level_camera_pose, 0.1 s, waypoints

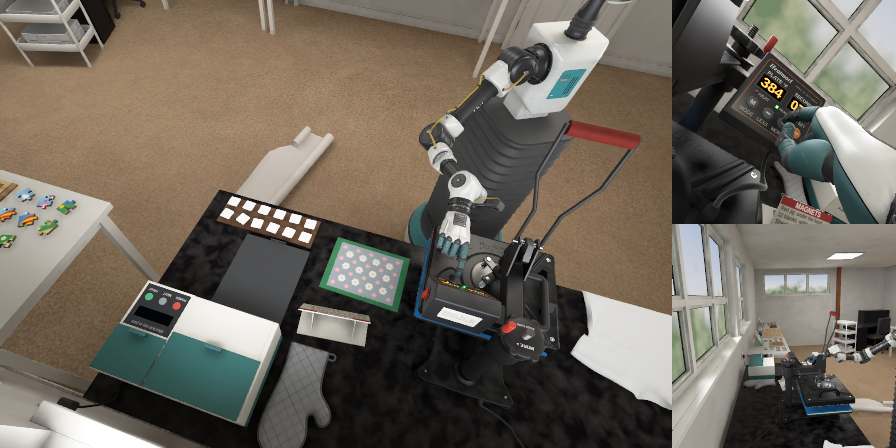R 354 842 453, -17 82 -55, -24 -58 -78, 0, tips 33 78 95, 29 110 122, 6 40 64, -10 37 59, -22 38 54. Base. Camera 1124, 4 83 56, 100 -4 0
R589710363483582445476442422000t500500500i500500500m500500500r500500500l500500500 B500500500

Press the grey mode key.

R602711358i500501500
